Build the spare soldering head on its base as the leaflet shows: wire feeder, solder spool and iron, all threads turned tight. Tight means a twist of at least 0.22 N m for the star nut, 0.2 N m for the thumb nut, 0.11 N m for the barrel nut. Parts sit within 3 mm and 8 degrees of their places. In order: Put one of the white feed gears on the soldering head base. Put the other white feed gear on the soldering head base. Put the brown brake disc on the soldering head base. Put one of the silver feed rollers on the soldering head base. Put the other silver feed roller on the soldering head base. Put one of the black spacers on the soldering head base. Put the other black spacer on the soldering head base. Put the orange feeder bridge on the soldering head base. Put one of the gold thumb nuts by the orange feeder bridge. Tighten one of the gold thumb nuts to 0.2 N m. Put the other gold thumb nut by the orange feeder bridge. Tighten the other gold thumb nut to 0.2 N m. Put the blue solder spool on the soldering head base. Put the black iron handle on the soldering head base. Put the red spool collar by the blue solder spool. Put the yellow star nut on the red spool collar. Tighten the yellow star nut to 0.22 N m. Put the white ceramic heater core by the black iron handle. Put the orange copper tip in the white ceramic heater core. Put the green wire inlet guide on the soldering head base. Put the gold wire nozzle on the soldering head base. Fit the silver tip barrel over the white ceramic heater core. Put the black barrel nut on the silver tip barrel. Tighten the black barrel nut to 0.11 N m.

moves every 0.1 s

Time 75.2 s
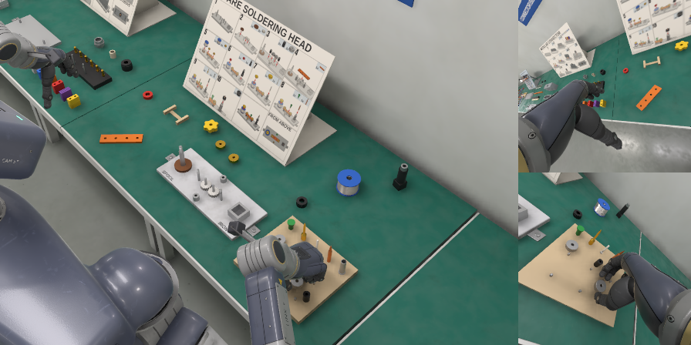C548 R520766415500600500573500569033t515523624i524571625m506571625r490540566l479539560e515725319 L382726519500600500470500405096t515512623i521394624m504394625r487393622l472396602e315714459

hold
hold
Rt500505500i500495500m500495500
hold
Ri500495500m500495500
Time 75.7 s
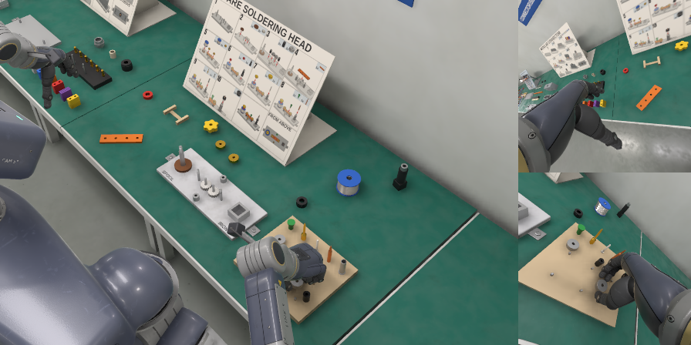C548 R520766415500600500573500569026t515526624i524567625m506567625r490540566l479539560e515725319 L382726519500600500470500405096t515512623i521394624m504394625r487393622l472396602e315714459

Rt500504500i500495500m500495500
Rt500504500i500495500m500495500
Rt500499500i500495500m500499500
R500500499t500501499i500499499m500498499
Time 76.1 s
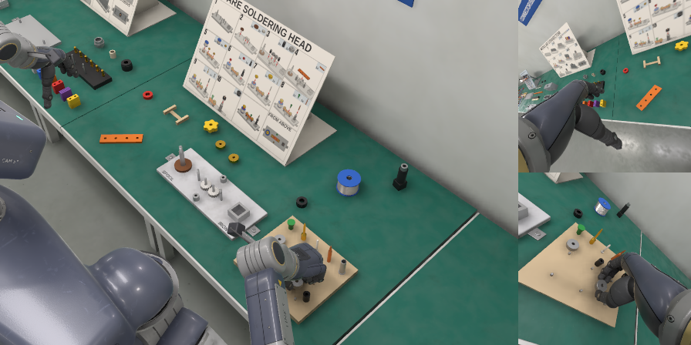C548 R520766415500600500573500569021t515528625i524563626m507564626r490540566l479539560e515725319 L382726519500600500470500405096t515512623i521394624m504394625r487393622l472396602e315714459

Rt500507498i499498499m500496498r500500499l500500499
Rt501514497i499496499m500494498r500500497l501500497
R500498499t501512497i499496499m500495498
R499493500r500500497
